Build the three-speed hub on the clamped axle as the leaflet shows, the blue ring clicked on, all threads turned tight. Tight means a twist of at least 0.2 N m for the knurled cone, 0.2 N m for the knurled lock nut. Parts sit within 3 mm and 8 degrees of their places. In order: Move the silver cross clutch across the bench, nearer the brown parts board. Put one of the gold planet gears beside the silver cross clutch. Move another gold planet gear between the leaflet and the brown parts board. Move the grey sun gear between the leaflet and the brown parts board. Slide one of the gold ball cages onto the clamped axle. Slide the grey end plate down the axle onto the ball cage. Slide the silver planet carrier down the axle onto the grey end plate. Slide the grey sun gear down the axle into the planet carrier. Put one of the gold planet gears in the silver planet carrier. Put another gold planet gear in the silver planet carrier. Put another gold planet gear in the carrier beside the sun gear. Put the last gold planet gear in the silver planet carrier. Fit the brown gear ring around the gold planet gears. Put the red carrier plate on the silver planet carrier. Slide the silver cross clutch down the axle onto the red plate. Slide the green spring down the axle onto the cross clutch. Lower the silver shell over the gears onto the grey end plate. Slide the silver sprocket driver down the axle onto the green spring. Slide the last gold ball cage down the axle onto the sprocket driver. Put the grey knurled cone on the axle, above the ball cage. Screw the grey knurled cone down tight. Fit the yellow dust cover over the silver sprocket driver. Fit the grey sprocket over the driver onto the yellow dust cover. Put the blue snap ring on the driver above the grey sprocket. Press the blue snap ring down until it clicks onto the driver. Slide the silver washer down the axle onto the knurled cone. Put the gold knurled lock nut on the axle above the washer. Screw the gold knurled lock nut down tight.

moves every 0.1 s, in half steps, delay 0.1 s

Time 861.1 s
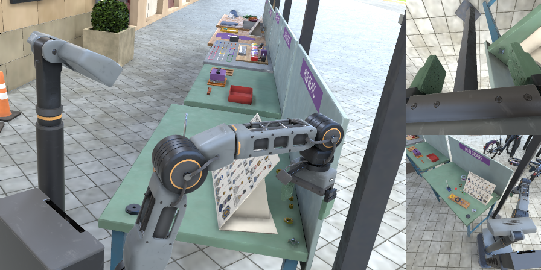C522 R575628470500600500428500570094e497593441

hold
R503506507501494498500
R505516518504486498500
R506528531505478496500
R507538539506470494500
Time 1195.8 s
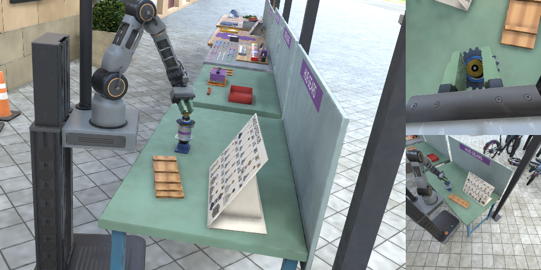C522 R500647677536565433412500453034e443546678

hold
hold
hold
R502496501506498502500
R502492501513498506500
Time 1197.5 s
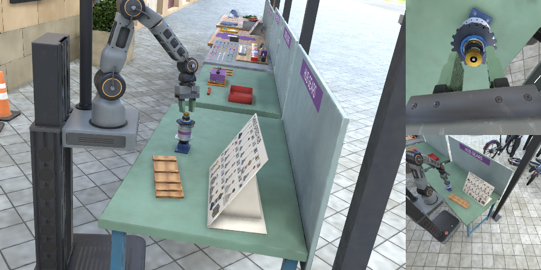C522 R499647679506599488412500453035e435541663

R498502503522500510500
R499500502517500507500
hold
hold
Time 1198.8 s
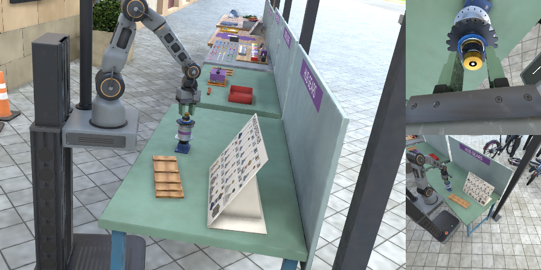C522 R498650679499600500412499453035e439542663

hold
hold
hold
hold
hold
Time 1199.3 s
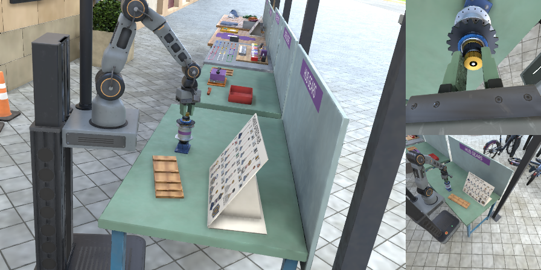C522 R498650679500600500412500453024e439542663

hold
hold
R500502500
R500504500
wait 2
R500504500500542500500
R500504500500586500500
R500504500500608500500
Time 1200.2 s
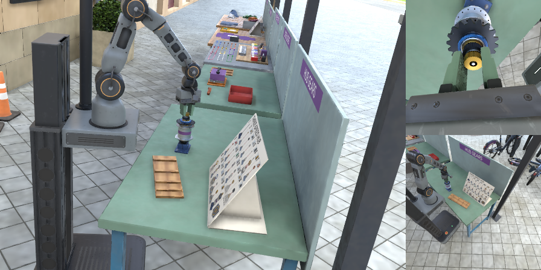C522 R498650679500600500404500471024e439542663

R500504500500610500500
R500504500500612500500
R500504500500612500500
R500504500500610500500
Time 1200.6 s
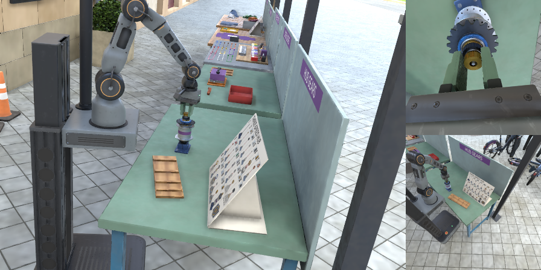C522 R498650679500600501412499547024e439542663

R499504502500610500500
R499504502499610502500
R498504499499610502500
R498504499500610500500
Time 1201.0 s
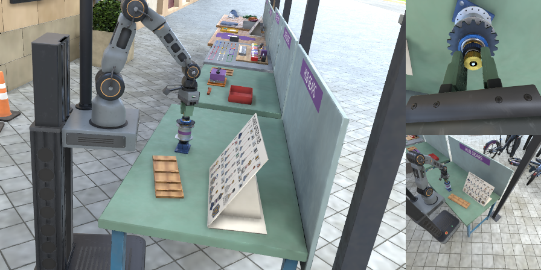C522 R498650679500600501470499596024e439542663

R498504499500612500500
R498504499500612500500
R500504500500610500500
R500504500499610502500
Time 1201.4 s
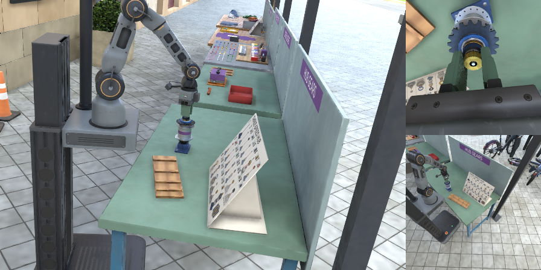C522 R498650679501600501547499588024e438542662

R498504499499610502500
R498504499500610500500
R498504499500610500500
R498504499499612502500
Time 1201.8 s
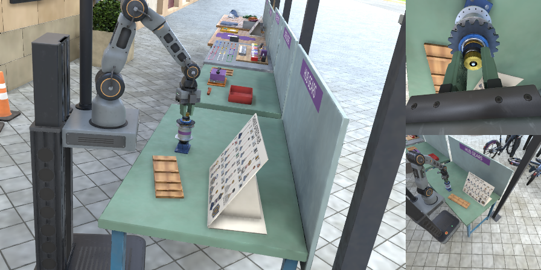C522 R498650679501600501596499529024e438542663

R498504499499612502500
R498504499500610500500
R498504499500610500500
R498504499499610502500
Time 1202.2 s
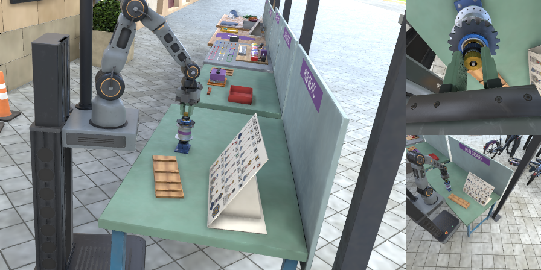C522 R498650679501600500588499453024e438542663

R498504499499604502510
R498504499499568502509
R498504499500530500500
hold
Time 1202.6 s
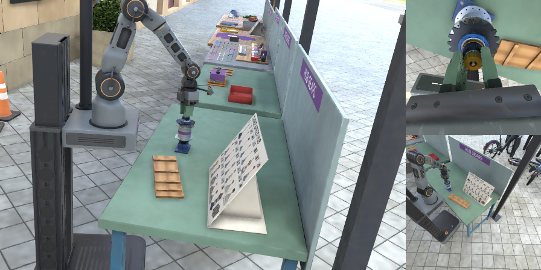C522 R498650679500600500547500412024e439542663

hold
hold
hold
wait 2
R500500500500454500500
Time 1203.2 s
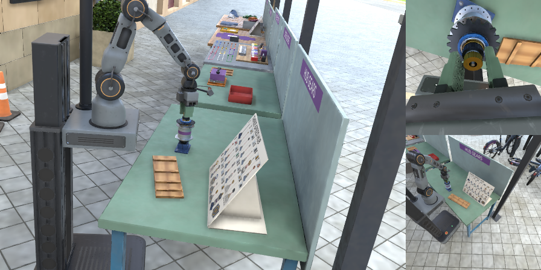C522 R498651679500600500545500411033e439542663

R500500500500408500500
R500500500500386500500
R500500500500384500500
R500500500500384500500
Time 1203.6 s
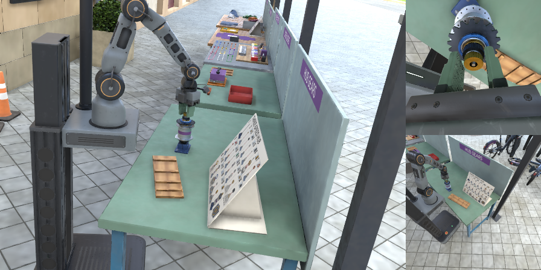C522 R498651679501600500589499455033e439542663

R500500500500384500500
R500500500500384500500
R500500500500384500500
R500500500500384500500
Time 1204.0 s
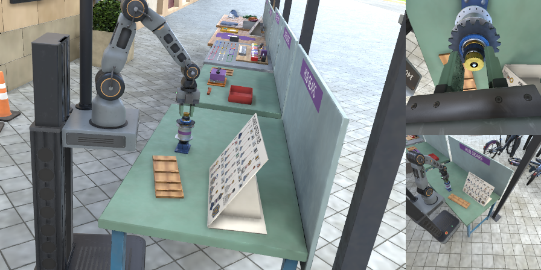C522 R498651679501600500593499536033e439542663

R500500500500384500500
R500500500501384503500
R500500500501384503500
R500500500500384500500
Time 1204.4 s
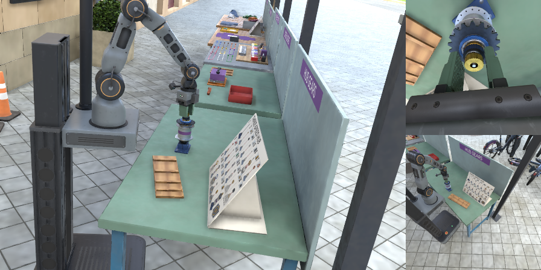C522 R498651679500600501536499593033e439542663

R500498500501384498500
R500498500500384500500
R500500500500384500500
R500500500500384500500
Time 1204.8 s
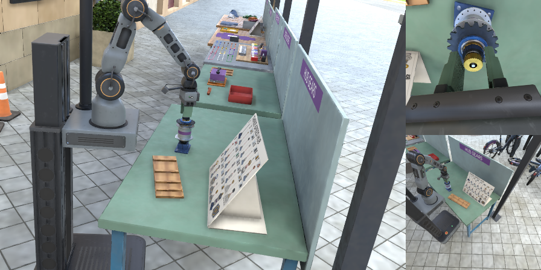C522 R498650679500600501455499589033e439542663

R500500500500384500500
R500500500500384500500
R500500500500384500500
R500500500500384500500
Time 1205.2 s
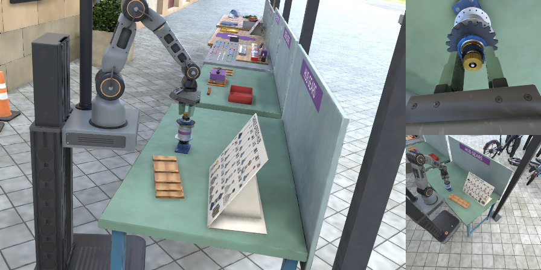C522 R498651679500600500404500526033e439542663

R500500500500384500500
R500500500500384500500
R500500500500384500500
R500498500500384500500
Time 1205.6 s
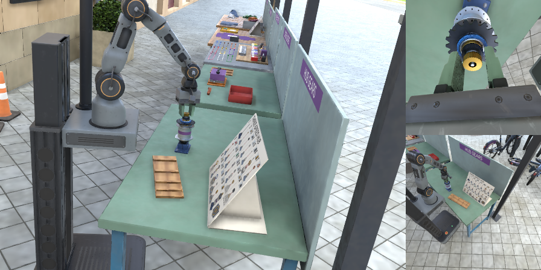C522 R498651679500600500416500446033e439542663

R501500498500384500467
R501500498500384500500
R500500500499392502500
R500498500500432500500
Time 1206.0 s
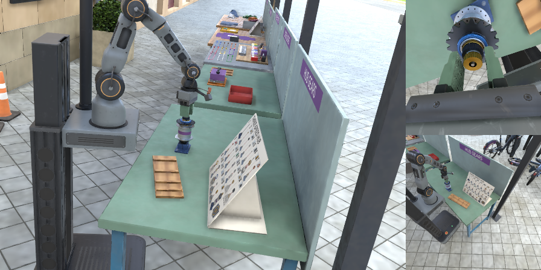C522 R498651679500600499483499401032e439542663

R500500500500474500500
hold
hold
R500500500500500500500
